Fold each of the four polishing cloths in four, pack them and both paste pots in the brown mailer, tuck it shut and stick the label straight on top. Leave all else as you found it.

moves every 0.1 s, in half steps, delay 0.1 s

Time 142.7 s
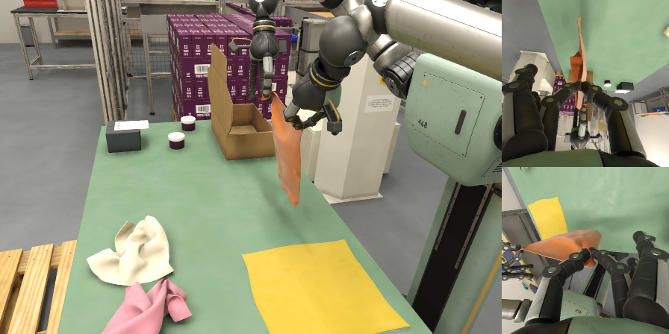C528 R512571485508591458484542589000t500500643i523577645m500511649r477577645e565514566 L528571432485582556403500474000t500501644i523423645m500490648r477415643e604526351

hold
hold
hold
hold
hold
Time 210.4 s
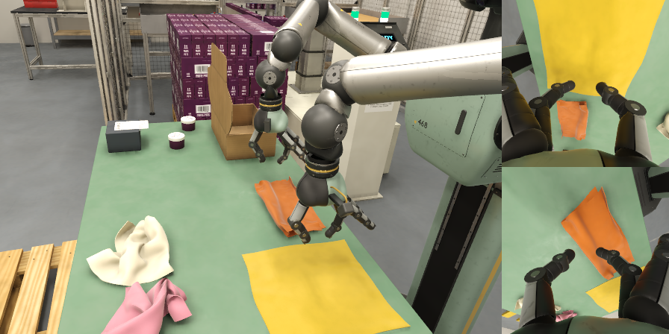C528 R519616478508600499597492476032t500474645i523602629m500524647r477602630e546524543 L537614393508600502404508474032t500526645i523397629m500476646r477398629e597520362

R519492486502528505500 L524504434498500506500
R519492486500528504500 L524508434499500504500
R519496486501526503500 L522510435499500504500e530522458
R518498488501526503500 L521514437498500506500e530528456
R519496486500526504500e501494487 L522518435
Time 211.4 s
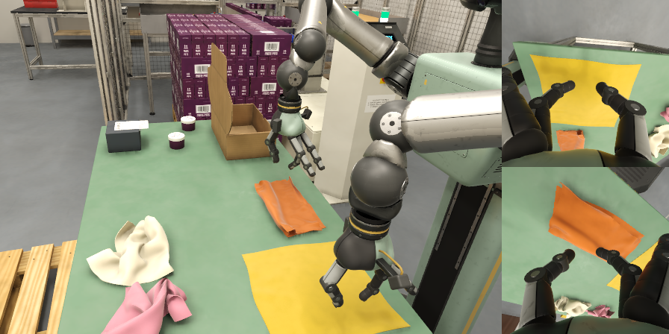C528 R526615471500600500577500436032t500474645i523602629m500524647r477602630e548521539 L547622361500600500403500474032t500526645i523397629m500476646r477398629e616526342

R501498503500500500500
hold
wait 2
L501498503
R501500503 L500498504
hold
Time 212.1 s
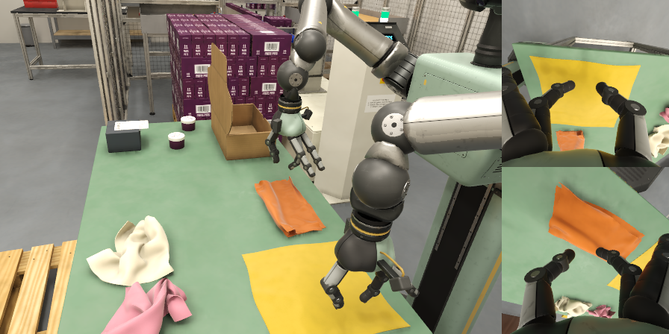C528 R526615471500600500577500436032t500474645i523602629m500524647r477602630e548521539 L547622361500600500403500474032t500526645i523397629m500476646r477398629e616526342

hold
R501498503
hold
Rt500498502i500499501m500502501r500499501
Rt500486504i500492506m500514503r500493505
Rt500472505i500482512m500532503r500486510
Rt500460501i500476515m500538501r500480513
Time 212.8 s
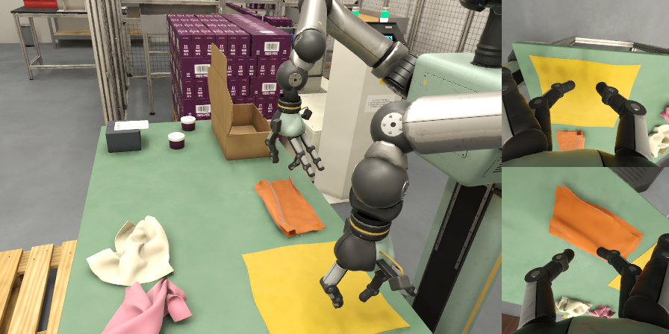C528 R526615471500600500577500436046t500468647i523598633m500532649r477598633e548521539 L547622361500600500403500474032t500526645i523397629m500476646r477398629e616526342

Rt500463497i500479511m500536496r500479511
hold
Rt500485496
Rt500491497i500498501
Rm500502500r500499501
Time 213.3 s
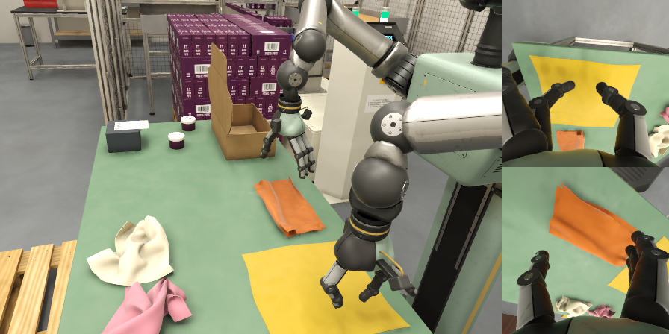C528 R526615471500600500577500436125t500429646i523575646m500572647r477575646e548521539 L547622361500600500403500474032t500526645i523397629m500476646r477398629e616526342

R502500501500502500500t500501499i500495501m500496500r500495501
R503500499500504500500t500506499i500492500m500492500r500492500
R503502497500508500500t500510500i500489500m500489500r500489500
R506504496500512500500t500511500i500490500m500489500r500489500
R507506494500514500500t500509500i500490500m500489500r500490500
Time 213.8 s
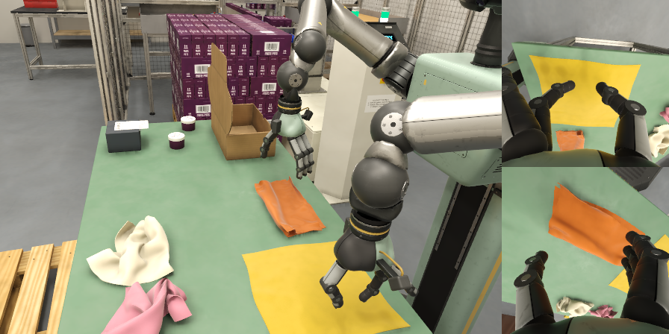C528 R526615471500600500574500433117t500431645i523566647m500565647r477566647e547521539 L547622361500600500403500474032t500526645i523397629m500476646r477398629e616526342

R507508494500516500500t500508500i500489500m500489500r500489500
R505510493500516500500t500506500i500489500m500489500r500489500
R505512493498514499500t500506500i500489500m500489500r500489500
R505512493498514499500t500507500i500489500m500489500r500489500
R507512494500514500500t500508499i500489500m500489500r500488500
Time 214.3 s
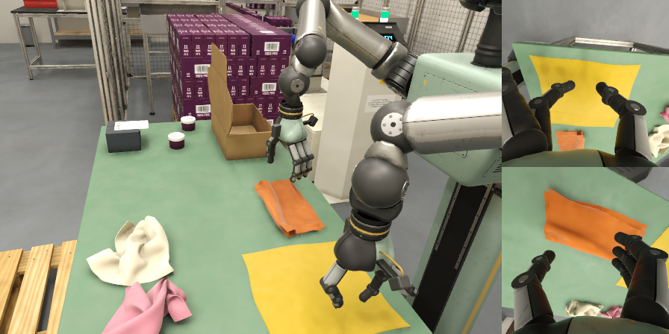C528 R527618469500600500564500423089t500442646i523550647m500549647r477550647e546524537 L547622361500600500403500474032t500526645i523397629m500476646r477398629e616526342

R507512494500514500500t500509499i500489500m500488500r500488500
R504512495499514502500t500510500i500495500m500495500r500495500
R504514495499514502500t500510500i500495500m500495500r500495500
R506516496500516500500t500510500i500496500m500497500r500496500
R504516495500516500500t500510500
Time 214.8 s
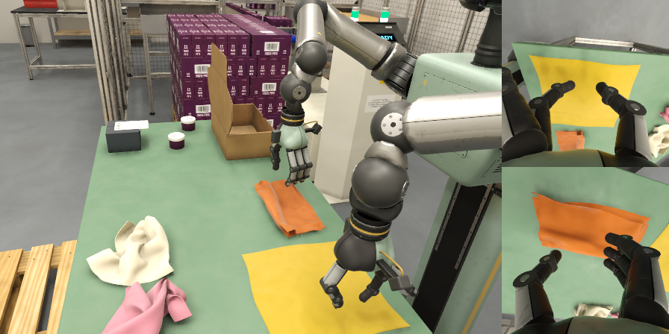C528 R528622467500600500553500415065t500454645i523538647m500536647r477537647e544526535 L547622361500600500403500474032t500526645i523397629m500476646r477398629e616526342

R504514495500514500500t500502500m500497500
R505516493498514499500t500511499i500492499m500493499r500493499
R505518493498514499500t500502500i500499500m500499500r500499500e494510489
R504520495500514500500t500504500i500499500m500499500r500499500
R504522495500514500500t500500501i500503500m500503500r500503500
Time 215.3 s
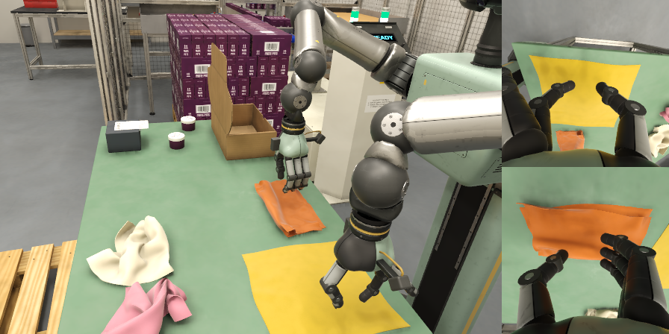C528 R529627465500600500540500408049t500465645i523531647m500531646r477531646e542530532 L547622361500600500403500474032t500526645i523397629m500476646r477398629e616526342

R505524493500516500500t500501500
R504524495500516500500t500500499
R503528499500512500500t500500499
R504532501500508500500
R504530501499506502500
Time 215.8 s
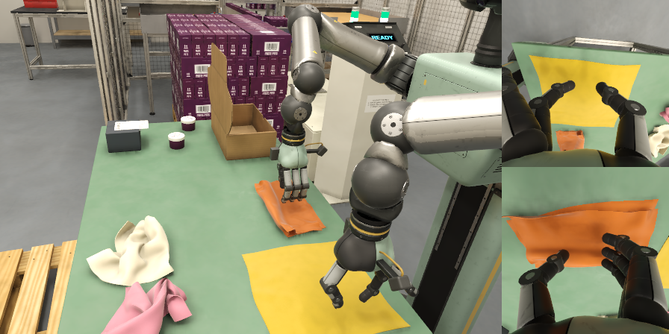C528 R530634463500600501528500404051t500465645i523534647m500533646r477534646e540534530 L547622361500600500403500474032t500526645i523397629m500476646r477398629e616526342

R502524501
R501514503
hold
R502500501
hold
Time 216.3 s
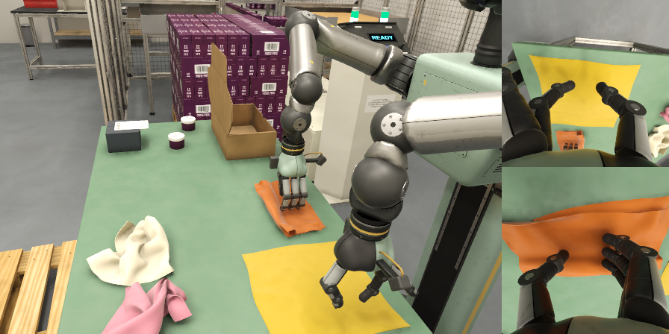C528 R530639463500600500526501403051t500465644i523534647m500533646r477534646e538537529 L547622361500600500403500474032t500526645i523397629m500476646r477398629e616526342

hold
R501502503
R501504503
R501506503
R502506501
R502506501
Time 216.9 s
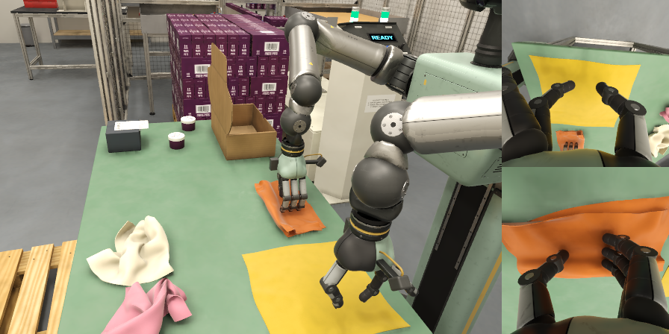C528 R530641463500600500526500403051t500465644i523534647m500533646r477534646e538538529 L547622361500600500403500474032t500526645i523397629m500476646r477398629e616526342

R501506503
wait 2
R503502503
R501504503
hold
R503504503t500500501m500501501
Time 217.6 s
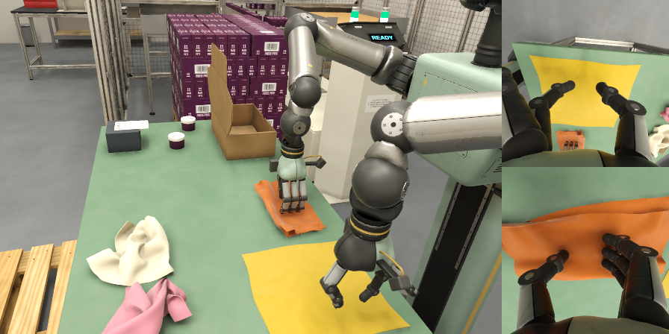C528 R530641463500600500526500403051t500465644i523534646m500533646r477533646e538539529 L547622361500600500403500474032t500526645i523397629m500476646r477398629e616526342

hold
Ri500500501
Rt500501500i500499500m500499500r500499500
Rt500505500i500495500m500495500r500495500
hold
Rt500505500m500495500
Rt500505500i500495500m500495500r500495500
Rt500505500i500495500m500495500
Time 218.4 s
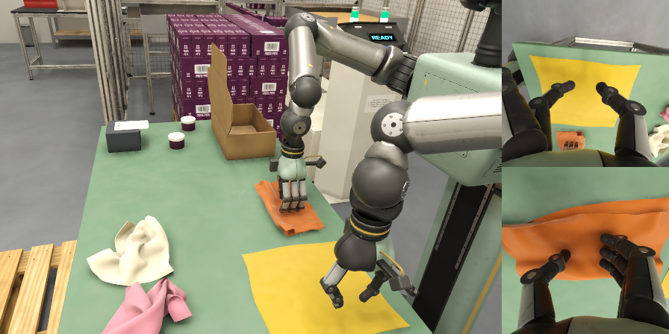C528 R530641463499600500526500403044t500468645i523530646m500530647r477530646e538539529 L547622361500600500403500474032t500526645i523397629m500476646r477398629e616526342

Rt500505500m500495500r500495500
Rt500505500i500495500m500495500r500496500
Rt500505500i500496500m500495500r500496500
Rt500505500i500496500m500495500r500496500
Rt500505500i500496500m500495500r500496500
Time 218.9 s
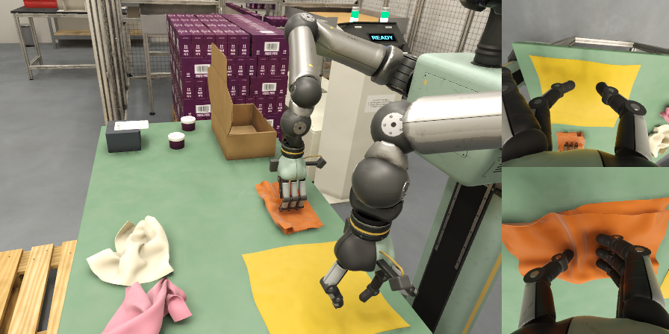C528 R530641463499600500526501403033t500473645i523524646m500523646r477524646e538539529 L547622361500600500403500474032t500526645i523397629m500476646r477398629e616526342

Rt500505500i500496500m500495500r500496500
Rt500505500i500496500m500495500r500496500
Rt500505500i500496500m500495500r500496500
Rt500505500i500496500m500495500r500496500
Rt500505500i500496500m500495500r500496500
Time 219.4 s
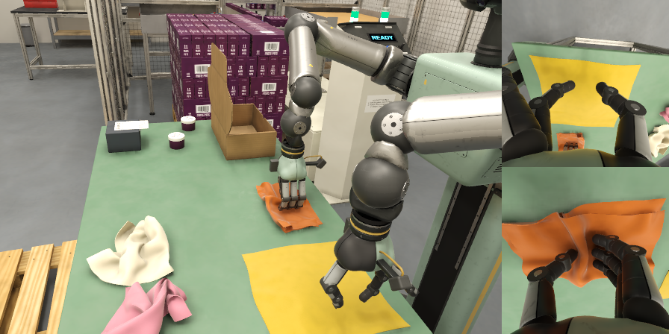C528 R530641463499600500526501403020t500479645i523519646m500517646r477518646e538539529 L547622361500600500403500474032t500526645i523397629m500476646r477398629e616526342

Rt500505500i500496500m500495500r500496500
Rt500504500m500495500r500496500
Rt500504500i500496500m500495500r500496500
Rt500504500m500495500r500496500
Rt500504500i500497500m500495500r500496500
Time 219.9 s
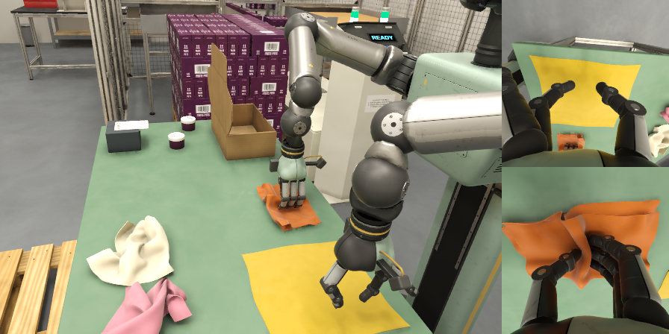C528 R530641463499600500526501403006t500485644i523512646m500509646r477512646e538539529 L547622361500600500403500474032t500526645i523397629m500476646r477398629e616526342

Rt500504500i500497500m500495500r500496500
Rt500504500i500497501m500495500r500496500
Rt500499500i500497501m500495500r500496500
Ri500496501m500500499r500496501
Ri500495500m500500499r500495500
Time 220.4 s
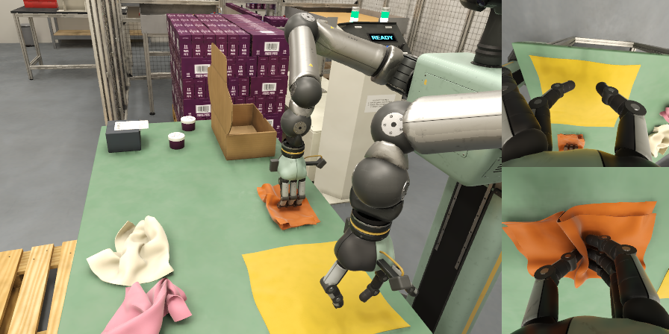C528 R530641463499600500526500403002t500487645i523509647m500506647r477507646e538539529 L547622361500600500403500474032t500526645i523397629m500476646r477398629e616526342

Ri500494500r500495500
Ri500495500r500495500
Rt500501500i500499500r500499500
Rt500511496i500496498m500494498r500495497
Rt500521490i500491495m500489495r500490494
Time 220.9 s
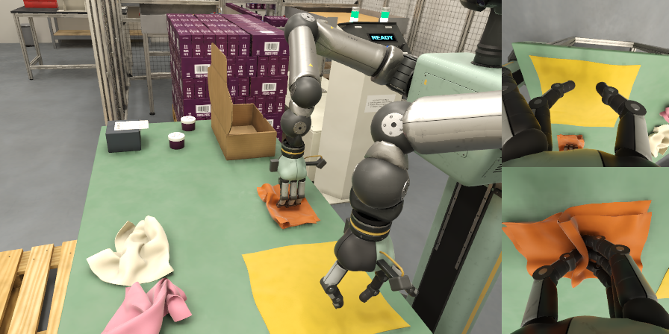C528 R530641463499600500526500403004t500486645i523503647m500507646r477502647e538539529 L547622361500600500403500474032t500526645i523397629m500476646r477398629e616526342

Rt500527485i500487493m500485493r500486492
hold
hold
Ri500494497r500491495
hold
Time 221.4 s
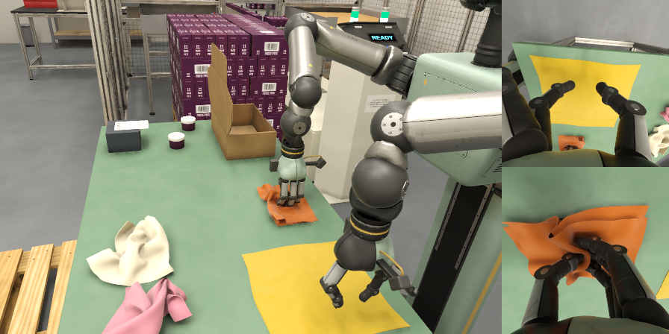C528 R530641463499600500526500403001t500489644i523495643m500508646r477497644e538539529 L547622361500600500403500474032t500526645i523397629m500476646r477398629e616526342

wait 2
R502496501
R502488501
R502476501e506482500
R501464503r500492496
R503460503m500482492
R503462503
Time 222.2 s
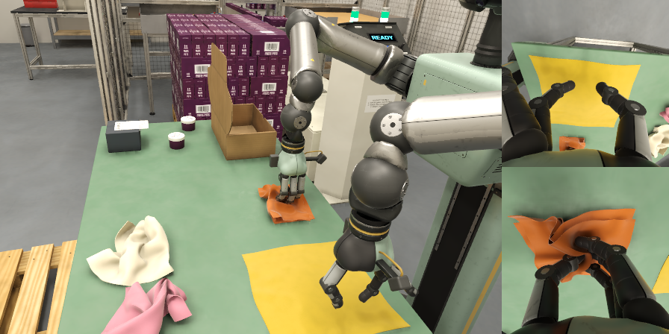C528 R530636463500600500526500403001t500491643i523494642m500510647r477495643e540534530 L547622361500600500403500474032t500526645i523397629m500476646r477398629e616526342

R501462503
R499462502m500481492
R499460502
R500462504
R502462505
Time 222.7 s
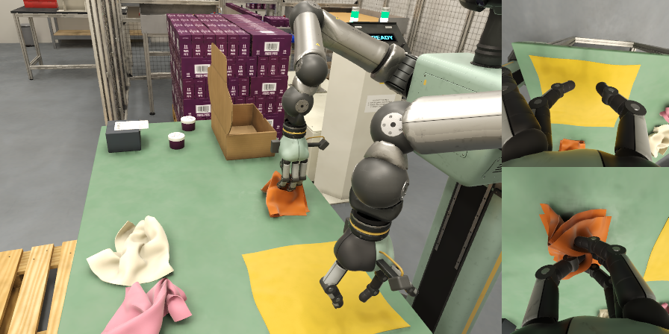C528 R529627463499600500526500403001t500491643i523494642m500510647r477494642e541530532 L547622361500600500403500474032t500526645i523397629m500476646r477398629e616526342

R503462503e510478502
R501462503e513474501
R501462503e516468498
R500464504e520464497
R500462504e520468497
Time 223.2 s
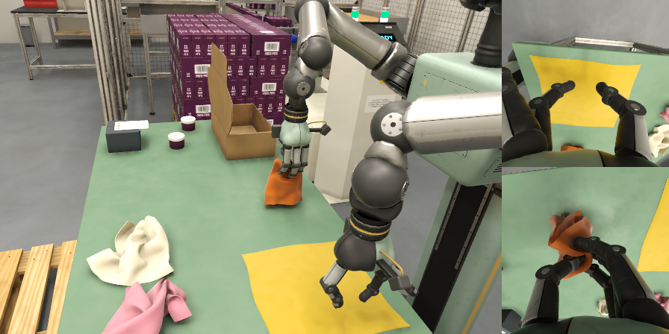C528 R529617464500600500525500403001t500492643i523494642m500510647r477493642e545523533 L547622361500600500403500474032t500526645i523397629m500476646r477398629e616526342

R500462504
R500462504
R500470504
R500480504
R503488503
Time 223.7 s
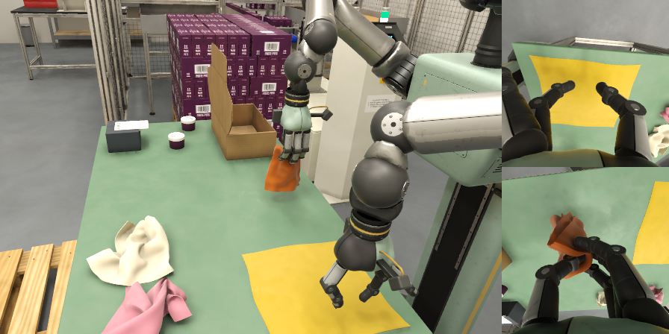C528 R529607464500600500525500403001t500492643i523494642m500510647r477493642e550517534 L547622361500600500403500474032t500526645i523397629m500476646r477398629e616526342

hold
hold
hold
hold
hold
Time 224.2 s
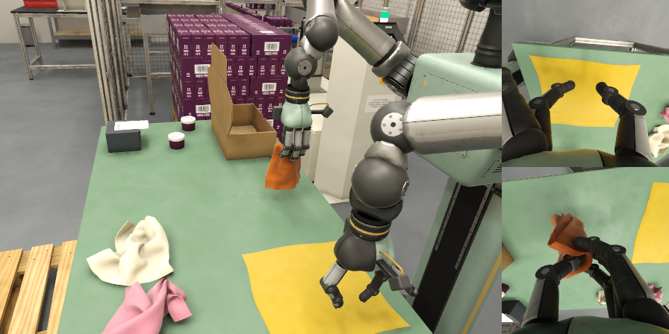C528 R529606464500600500525500403001t500492643i523494642m500510647r477493642e550517534 L547622361500600500403500474032t500526645i523397629m500476646r477398629e616526342

hold
hold
hold
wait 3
Ri500509502r500509502
hold
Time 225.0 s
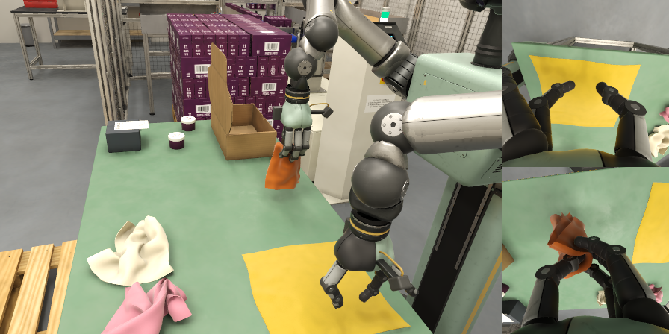C528 R529606464500600500525500403001t500492643i523494642m500510647r477493642e550517534 L547622361500600500403500474032t500526645i523397629m500476646r477398629e616526342

Ri500510502r500509502
Ri500511503r500510502
Ri500511503r500511502
Rr500510502
hold
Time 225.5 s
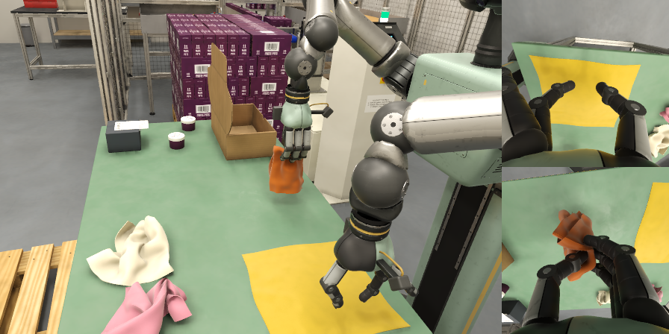C528 R529606464500600500525500403000t500496641i523510646m500512648r477508645e550517534 L547622361500600500403500474032t500526645i523397629m500476646r477398629e616526342

hold
hold
hold
hold
hold
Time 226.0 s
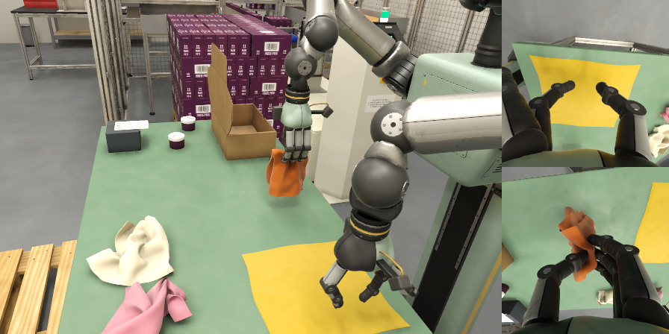C528 R529606464500600500525500403000t500496641i523513647m500513648r477513646e550517534 L547622361500600500403500474032t500526645i523397629m500476646r477398629e616526342

hold
hold
hold
hold
hold
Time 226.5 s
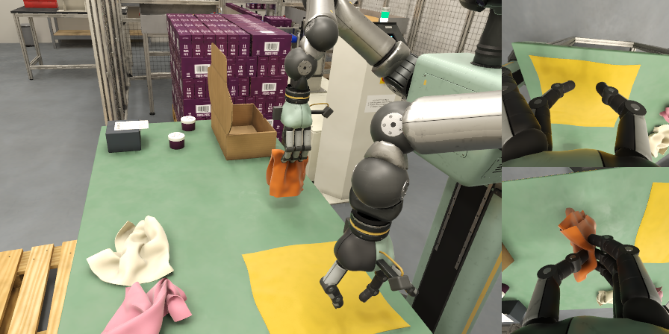C528 R529606464500600500525500403000t500496641i523513647m500513648r477513646e550517534 L547622361500600500403500474032t500526645i523397629m500476646r477398629e616526342

hold
hold
hold
hold
hold
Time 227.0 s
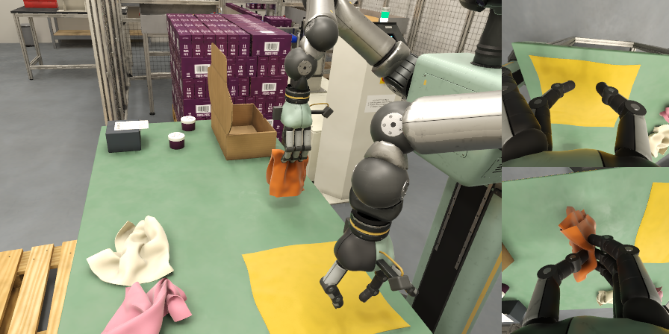C528 R529606464500600500525500403000t500496641i523513647m500513648r477513646e550517534 L547622361500600500403500474032t500526645i523397629m500476646r477398629e616526342

hold
hold
hold
hold
hold
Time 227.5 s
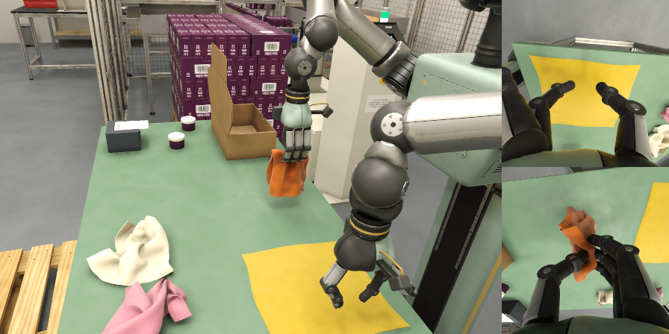C528 R529606464500600500525500403000t500496641i523513647m500513648r477513646e550517534 L547622361500600500403500474032t500526645i523397629m500476646r477398629e616526342

hold
hold
R499498513
R497498525
R494498541502498501500e512488520
R494500553504498501500e521478523
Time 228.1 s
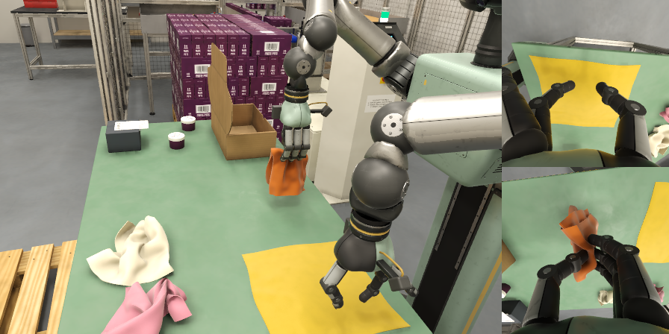C528 R529606467500600500525500403000t500496641i523513647m500513648r477513646e550517536 L547622361500600500403500474032t500526645i523397629m500476646r477398629e616526342

R492498557504500501500e518486531
R492500557e511498532
R490500556504502501500
R490500558504500501500
R490500556504500500500
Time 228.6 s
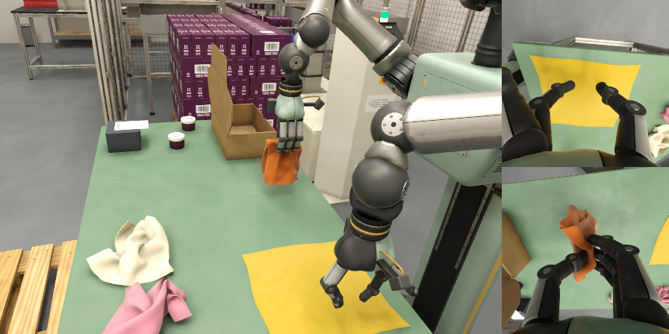C528 R526606483499600503526504403000t500496641i523513647m500513648r477513646e555514548 L547622361500600500403500474032t500526645i523397629m500476646r477398629e616526342

R490500558504500500500
R490500558506500502500
R489500560506500502500e513500527
R489500560506500502500
R490502558507500503500
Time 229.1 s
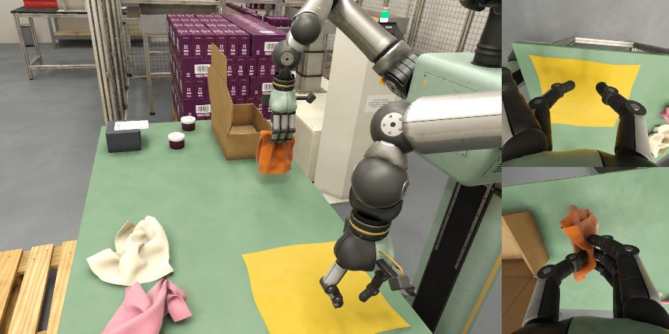C528 R522606499498600507526507404000t500496641i523513647m500513648r477513646e558515557 L547622361500600500403500474032t500526645i523397629m500476646r477398629e616526342

R489504560507500503500
R490504558506500500500
R490508558508500501500
R488512556509500504500e506504513
R491514544507500503500e502502505
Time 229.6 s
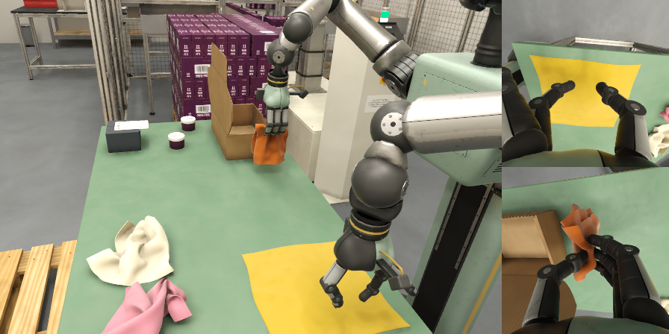C528 R519608513497599513526513404000t500496641i523513647m500513648r477513646e560517563 L547622361500600500403500474032t500526645i523397629m500476646r477398629e616526342

R496514526506500502500
R499514508506500502500
R503512493506500502500
R507514481506500502500
R510516476507500503500
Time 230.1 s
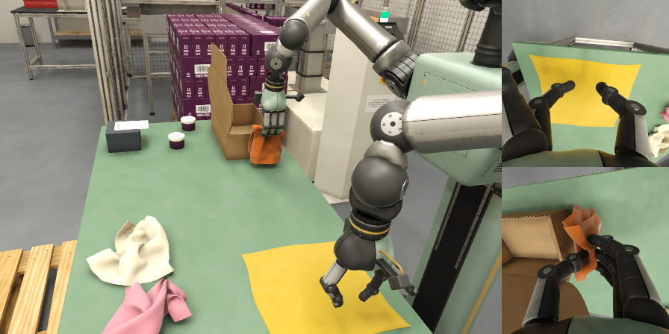C528 R518612519495598518525519405000t500496641i523513647m500513648r477513646e560518563 L547622361500600500403500474032t500526645i523397629m500476646r477398629e616526342

R509516471508500501500
R509514471508500501500
R509512471506500502500
R512512470506500502500
R512512470507500503500
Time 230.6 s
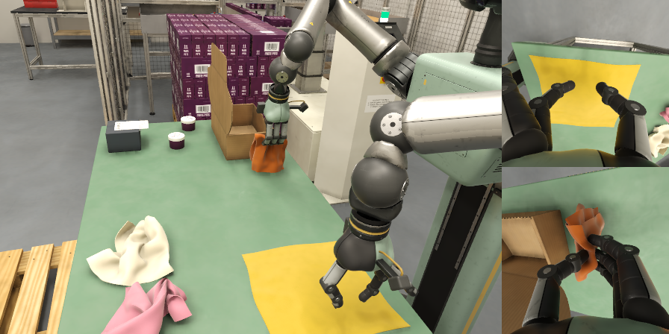C528 R520617512493597525525526407000t500496641i523513647m500513648r477513646e555517553 L547622361500600500403500474032t500526645i523397629m500476646r477398629e616526342

R511512472507500503500
R509512473506500502500
R509516473506500500500e487500452
R510516474506500500500e493492443
R510516474506500502500e496488440
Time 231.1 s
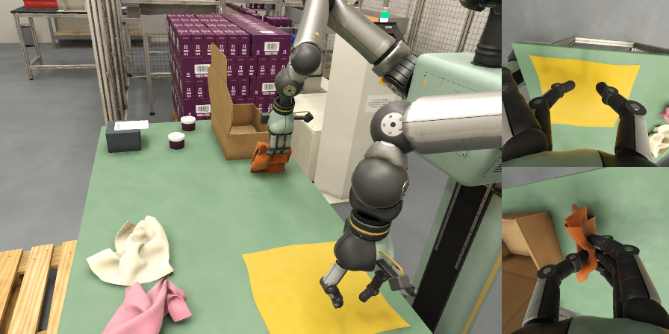C528 R522620504492594532524533409000t500496641i523513647m500513648r477513646e551517541 L547622361500600500403500474032t500526645i523397629m500476646r477398629e616526342

R510516474506500502500e494494444
R510518476506500502500
R510520476506500502500
R507518477504500501500
R509520478504500501500
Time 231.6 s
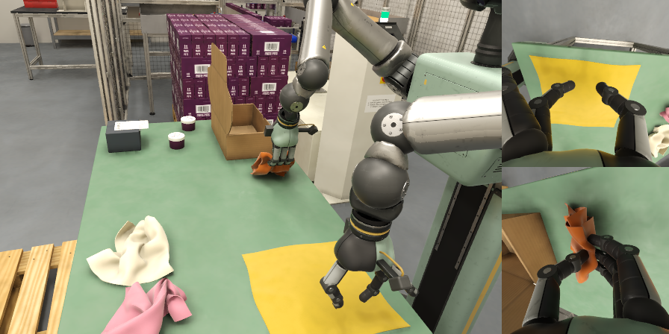C528 R524625497490592538524539411000t500496641i523513647m500513648r477513646e549516527 L547622361500600500403500474032t500526645i523397629m500476646r477398629e616526342

R509520478504500501500
R510520476504500501500
R509520478506500502500
R508520480
R508520480504500501500
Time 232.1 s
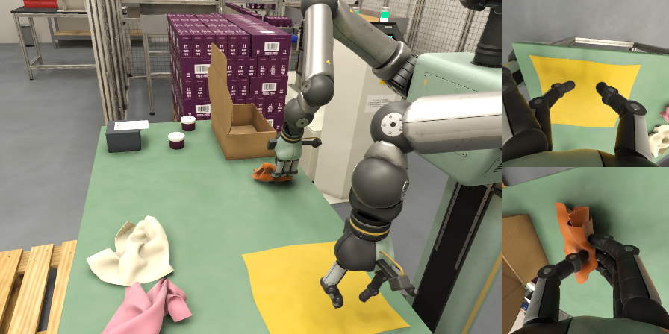C528 R526631490489590542523544413000t500496641i523513647m500513648r477513646e546521516 L547622361500600500403500474032t500526645i523397629m500476646r477398629e616526342

R508520480
R508520480503500499500
R507516483502498501500
R506512490502498501500
R504506495
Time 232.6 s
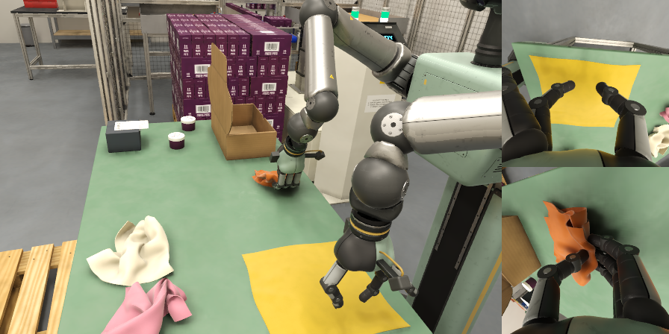C528 R527636485488589545523546414000t500497641i523513647m500513648r477513646e545525507 L547622361500600500403500474032t500526645i523397629m500476646r477398629e616526342

hold
hold
hold
hold
R503498497t500496502m500498498r500499500
R504496491496502499500t500482505i500503500m500504497r500503500
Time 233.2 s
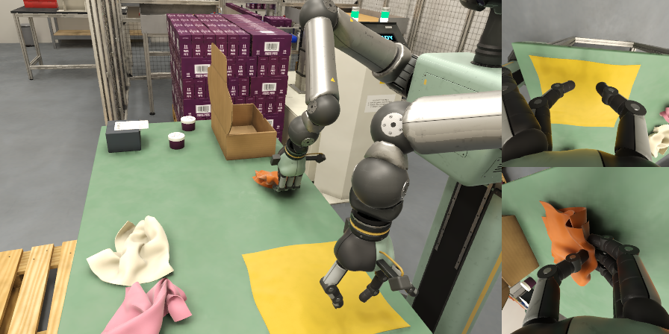C528 R527637483488588545523547415000t500496641i523513647m500513649r477513646e545526506 L547622361500600500403500474032t500526645i523397629m500476646r477398629e616526342

R506496485494502500500t500475505i500507500m500508497r500508500
R507498483492500499500t500472504i500510500m500513498r500512500
R507498481490500498500t500485501i500510500m500511500e502496505
R508498480488500497500t500496499m500506501
R508498480488500497500
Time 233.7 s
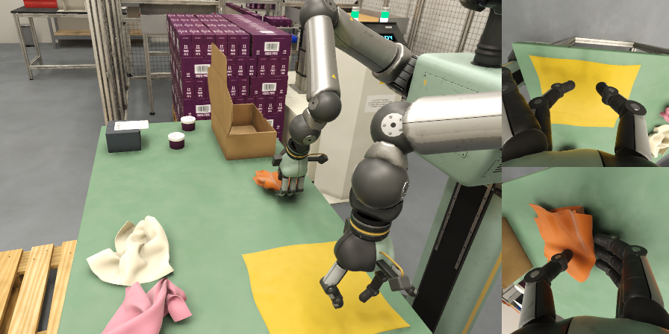C528 R529637478490592538523539411036t500471646i523524647m500525646r477524646e545525507 L547622361500600500403500474032t500526645i523397629m500476646r477398629e616526342

R506496479489500496500
R506496479489500496500
R506496481488500497500t500501500
R508496480488500497500
R508494480488500497500
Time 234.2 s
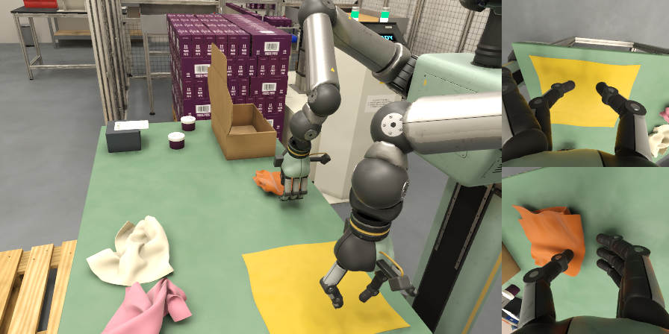C528 R530637472492595529524530408035t500473645i523525647m500525646r477525646e545525510 L547622361500600500403500474032t500526645i523397629m500476646r477398629e616526342

R507492481488500497500
R507490481488500497500
R507488481488500497500
R505486483490500498500
R503482486493500497500
